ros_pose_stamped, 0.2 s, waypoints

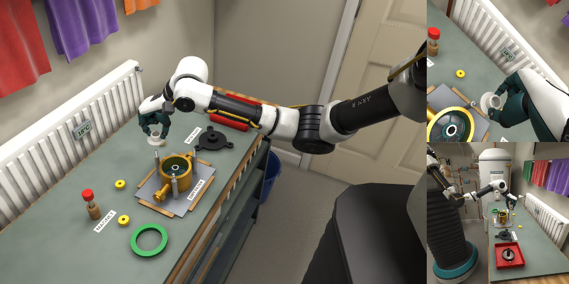R 527 -434 167, 1 -1 -100, 97 -23 1, 13, tips 15 27 124, 16 66 125, 7 45 63, -10 41 57, -22 41 51. Base. Camera 336 234 756, 3 -74 -67, -100 -6 2
pose: {position: {x: 0.5272, y: -0.4337, z: 0.1665}, orientation: {x: 0.784, y: 0.621, z: 0.000, w: 0.006}}
gripper: {position: 0.0133}
thumb: {thumb_x: 0.0150, thumb_y: 0.0269, thumb_z: 0.1240}
index: {index_x: 0.0155, index_y: 0.0656, index_z: 0.1253}
middle: {middle_x: 0.0067, middle_y: 0.0449, middle_z: 0.0628}
ring: {ring_x: -0.0103, ring_y: 0.0414, ring_z: 0.0566}
little: {little_x: -0.0216, little_y: 0.0408, little_z: 0.0511}
base: {forward: 0.0000, left: 0.0000, turn_left: 0.000}

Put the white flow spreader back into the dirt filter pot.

pose: {position: {x: 0.4837, y: -0.3945, z: 0.1531}, orientation: {x: 0.750, y: 0.661, z: 0.001, w: 0.001}}
gripper: {position: 0.0000}
thumb: {thumb_x: 0.0160, thumb_y: 0.0404, thumb_z: 0.1205}
index: {index_x: 0.0174, index_y: 0.0518, index_z: 0.1215}
middle: {middle_x: 0.0067, middle_y: 0.0450, middle_z: 0.0627}
ring: {ring_x: -0.0101, ring_y: 0.0433, ring_z: 0.0556}
little: {little_x: -0.0215, little_y: 0.0418, little_z: 0.0511}
base: {forward: 0.0000, left: -0.0002, turn_left: 0.000}
